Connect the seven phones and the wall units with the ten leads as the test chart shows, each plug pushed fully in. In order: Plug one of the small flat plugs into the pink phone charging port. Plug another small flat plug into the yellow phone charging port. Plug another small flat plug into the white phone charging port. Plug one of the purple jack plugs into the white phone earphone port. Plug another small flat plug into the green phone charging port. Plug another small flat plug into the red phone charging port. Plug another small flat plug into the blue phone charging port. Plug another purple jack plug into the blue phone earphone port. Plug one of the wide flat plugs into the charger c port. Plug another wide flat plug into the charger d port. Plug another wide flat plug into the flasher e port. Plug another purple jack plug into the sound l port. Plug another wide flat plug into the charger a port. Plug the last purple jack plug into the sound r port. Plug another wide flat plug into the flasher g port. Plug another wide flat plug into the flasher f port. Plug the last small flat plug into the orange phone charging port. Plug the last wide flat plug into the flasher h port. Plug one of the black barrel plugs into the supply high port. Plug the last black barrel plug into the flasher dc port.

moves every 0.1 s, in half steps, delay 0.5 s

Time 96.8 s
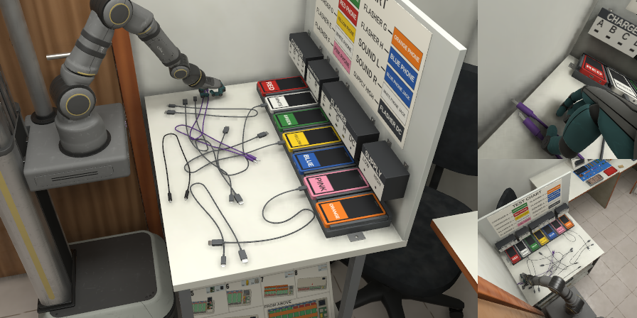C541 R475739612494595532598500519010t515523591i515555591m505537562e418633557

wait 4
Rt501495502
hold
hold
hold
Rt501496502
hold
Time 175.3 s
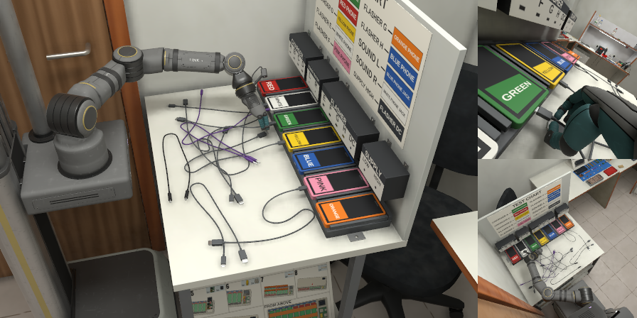C541 R519733559531595502525494403000t515531591i515547592m505537562e418684574

R502500510t500500501i500502501
R506500508
R508500503i500501500
R507500501
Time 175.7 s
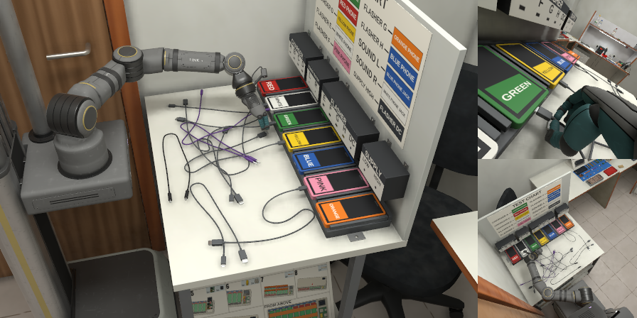C541 R519733560531595502525494403000t515532590i516545591m506537561e418684574

R509500501i500500499
R511500500
R512500502i500499499
R512500502i500499499
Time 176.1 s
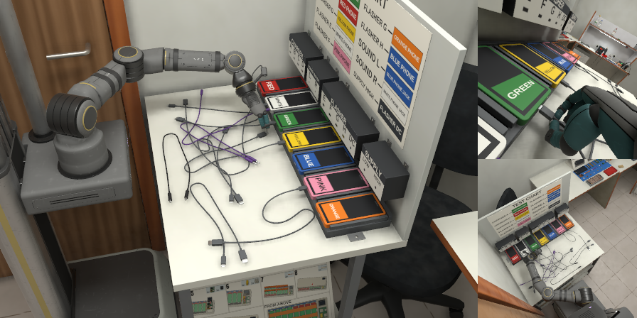C541 R519733561531595502525494403000t515532591i516547592m505537562e418684574

Rt500503498i501496498m500500499
R507500501t500506497i501493497m500500497
Rt501508496i502491496
Rm500500497
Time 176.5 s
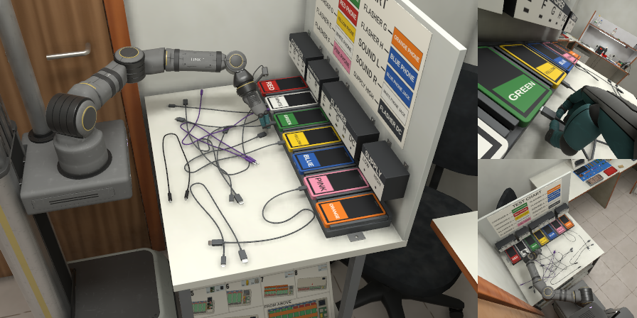C541 R520733561531595502524494403000t515532591i515549592m506537562e419685573

Rm500500497
hold
R504500500t501502499i500497499m500500499
R501500497t500496500i499502500m500499503
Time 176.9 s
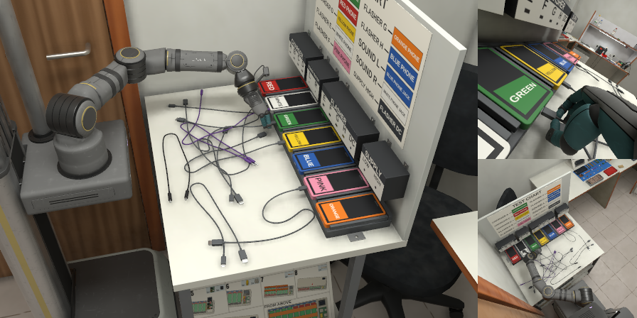C541 R520733561531595502524494403000t514534590i515548591m506537561e420685573

R498500494t500491502i498507501m500500504
R495500493t500490502i499507501m500500504e491504504
R495500493t500492501i499507501e491508504
Rt500497500i499503500e494508502
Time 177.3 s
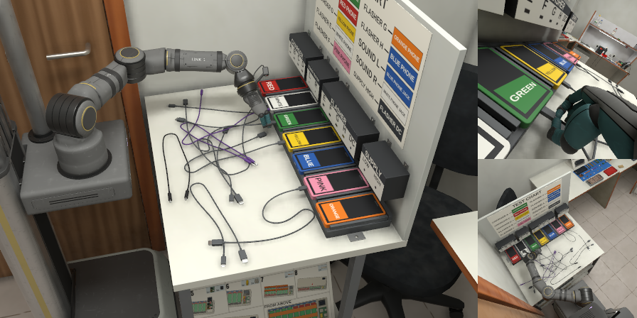C541 R520733561531595502524494403000t514536589i516546590m506537557e420685573

Ri500501500
Ri500499500
hold
hold
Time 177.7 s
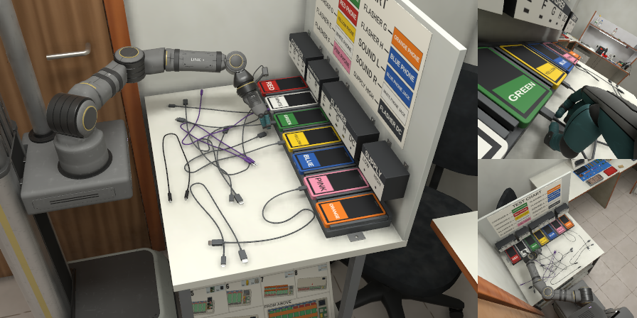C541 R520733561531595502525494403005t514527590i515552591m506537561e419685573

hold
hold
hold
hold
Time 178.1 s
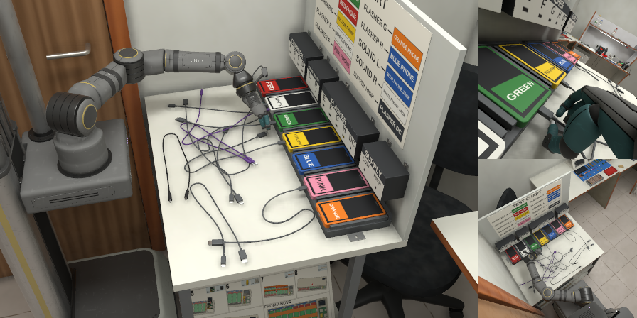C541 R519733561531595502525494403007t514526590i515554591m506537562e418686574

hold
hold
R499488498t500496500i500503500
R495474498
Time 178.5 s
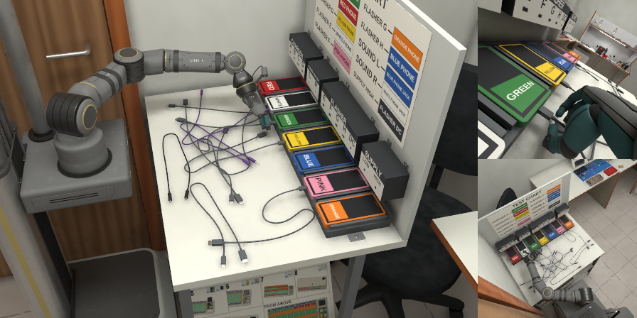C541 R519733561531595502525494403007t514526590i515553591m506537562e418686574

R484460494
R471452493
R458444498
R449438507500496500500
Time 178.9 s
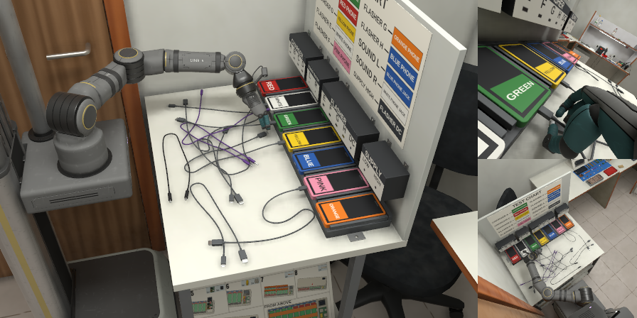C541 R519733561531595502525494403008t514525590i515554591m506537562e418685574

R447444514501480502500
R448454516499460503500
R452464516500444504500
R455470517500436504500
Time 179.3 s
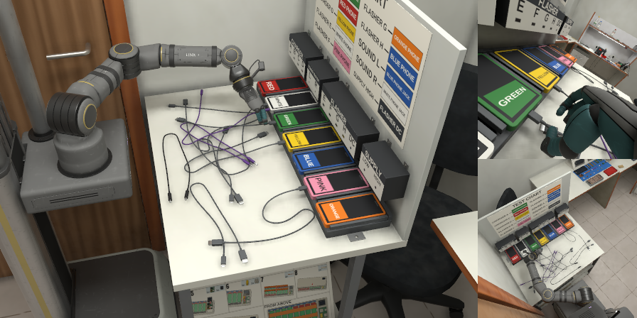C541 R516726560531595502525494403012t514522590i515556591m506537562e415682575

R456476519500432504500
R454478520499432503500e435418471
R452482521499432503500
R453484522497432503500
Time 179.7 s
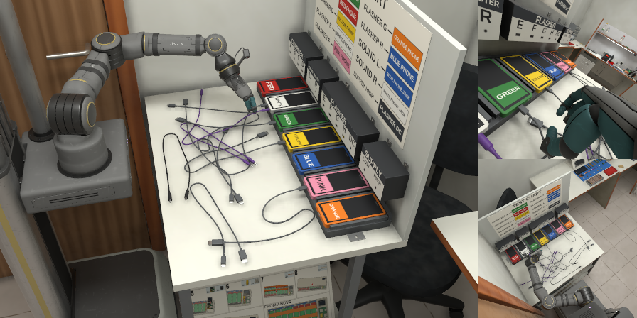C541 R507717563529595507539495408012t514522590i515556591m506537562e404675578

R453486522497432503500
R452488525497432503500
R451490528497432503500
R451492528497432503500
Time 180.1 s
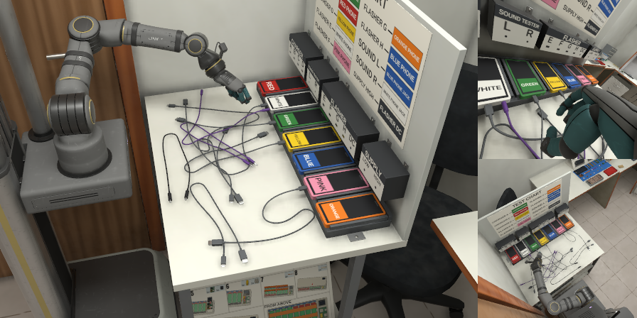C541 R499713567522596517572496431012t514522590i515556591m506537562e391662575

R451494528496432502500
R452496529496432502500
R452500529496432502500
R452502531497432503500
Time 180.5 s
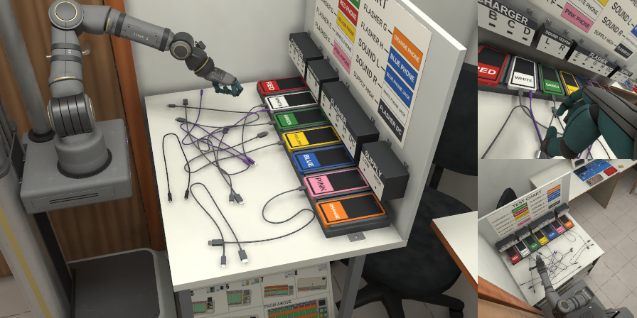C541 R490710572512597523594496466012t514522590i515556591m506537562e385644564

R452502531499432503500
R452502531498432501500
R454504529497432499500
R454506531497432499500
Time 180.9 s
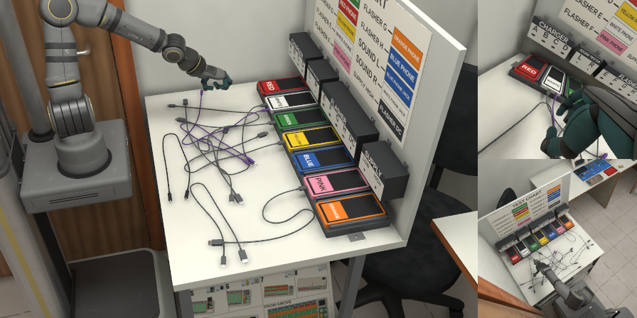C541 R481710577502597523600497506012t514522590i515556591m506537562e388628544

R456510530497432499500
R459516531498430501500
R460520528498430501500e512514547
R464522527497432499500e514518553
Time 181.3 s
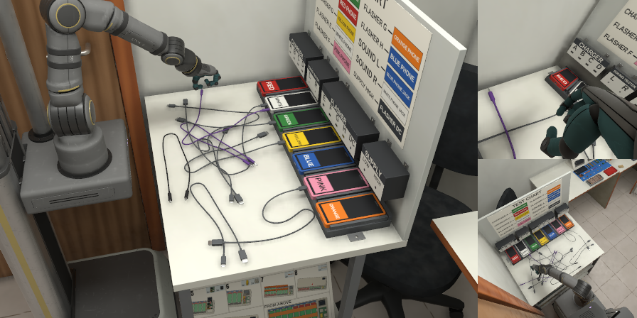C541 R471711583491598519587498550012t514522590i515556591m506537562e398622526

R465524524499432498500e517520554
R465530524499434498500
R459550526499444498500
R456570530499460498500
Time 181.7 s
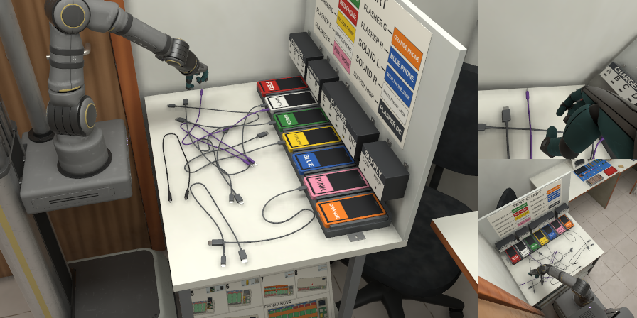C541 R464713588485598513563499577012t514522590i515556591m506537562e399623528

R464580522500476500500
R478576514
R491552504
hold
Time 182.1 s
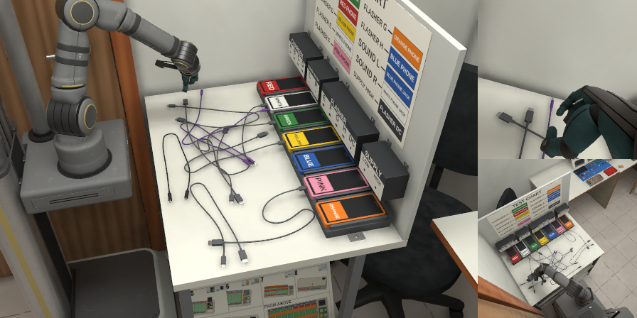C541 R457718592483598505528500596012t514522590i515556591m506537562e402626537

hold
hold
hold
hold
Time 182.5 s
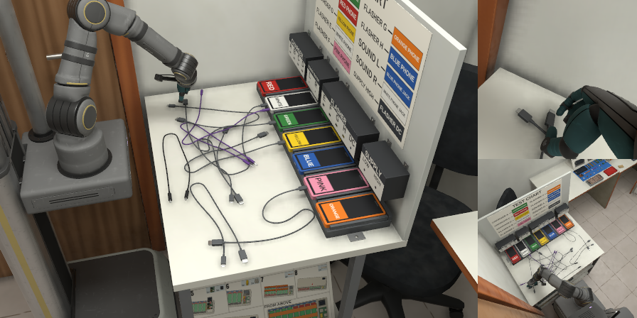C541 R451731596482598502513500599012t514522590i515556591m506537562e406631546

R486502502
R471508504
R459514505
R460522502e484498503
R468524503
R481526502
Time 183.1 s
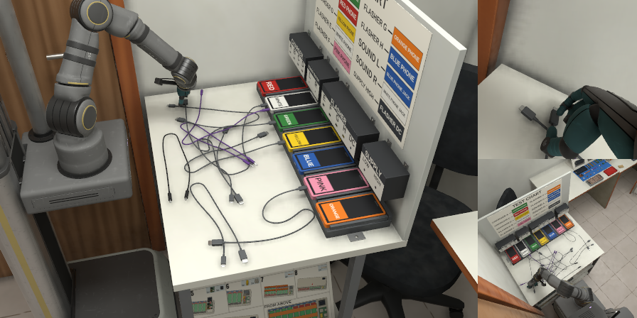C541 R451733596483598503513500599012t514522590i515556591m506537562e407632548

R491524499
R496520500
R499512498
hold
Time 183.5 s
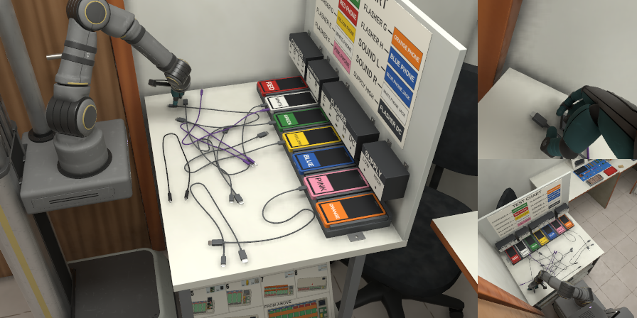C541 R445735597483598503513500599012t514522590i515556591m506537562e405632547

hold
Rt500500501i499501501
hold
hold
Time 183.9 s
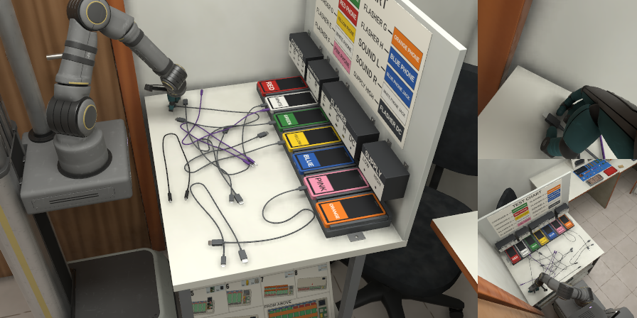C541 R443739598483598502513500599012t514522590i515556591m506537562e405633550

Rt500500501i500500501
Rt500505500i500495500
hold
Ri500495500
Ri500495500
hold
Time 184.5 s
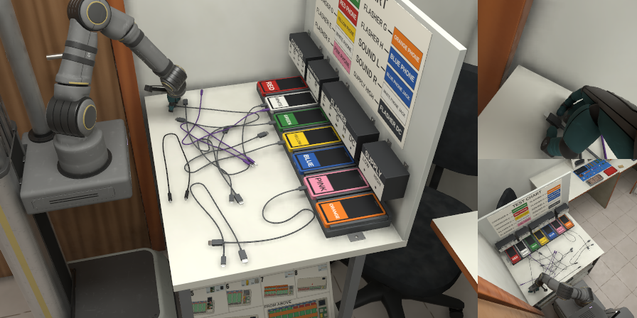C541 R442739598483598503513500599012t514522590i514556591m506537562e405633550

Rt500502501i500496501
Rt500501500i500498499
Rt501507496i502492495m500500498
Rt502513493i503487491m500500497
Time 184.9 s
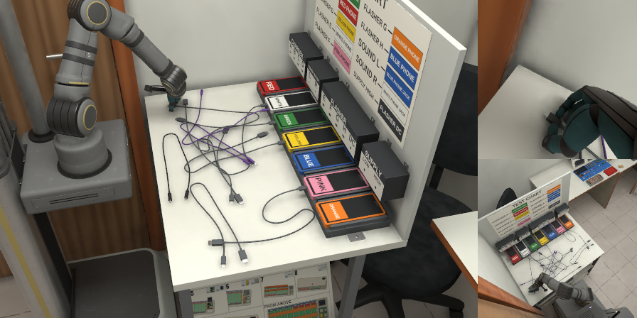C541 R443739597483598503513500599005t514526590i515551591m506537562e405633550

Rt502514493
Rt502516492i503485491m500500497
hold
R502498499m500500497
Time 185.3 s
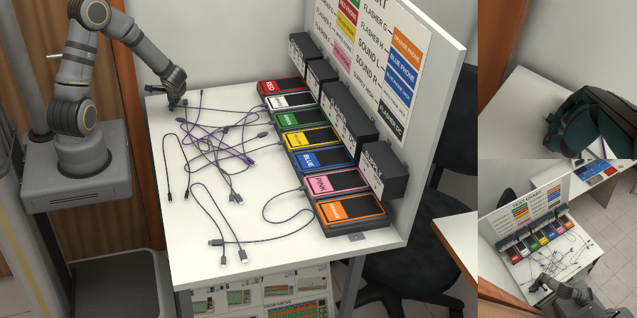C541 R443739598483598503513500599003t514527590i515549592m506537562e405633550

R502492499
R502484499
R502474499t502514493i503487492m500500498
R501464497t501509496i502491495m500500498
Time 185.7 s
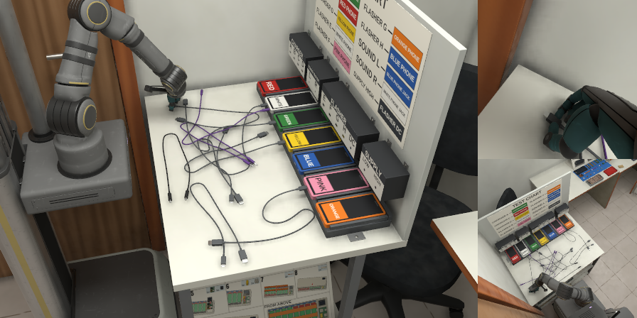C541 R443740597483598503513500599002t515528589i515548591m506537559e405633550

R499456498t501507497i502493496m500500498
R499462498i501493496m500501498
R502476499
hold
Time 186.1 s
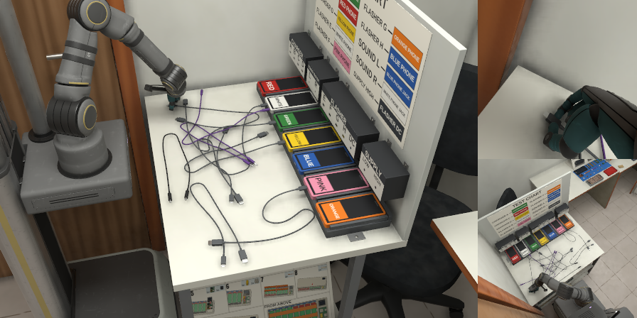C541 R443739598483598502513500599002t515528590i515548592m506537556e405633549

hold
hold
hold
hold
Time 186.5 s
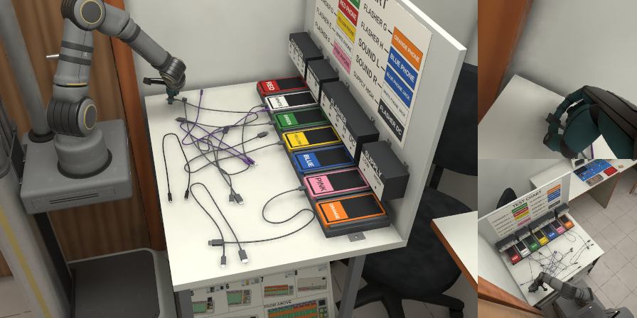C541 R442732597483598503513500599003t515528590i516548592m506537553e403629544

hold
hold
hold
hold
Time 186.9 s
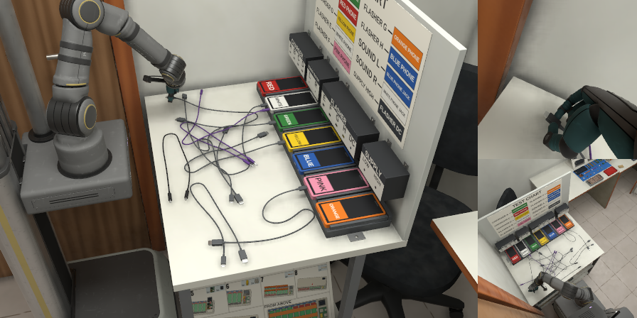C541 R443731598483598503513500599003t515527590i515548592m506538553e403629544

hold
hold
hold
hold
hold
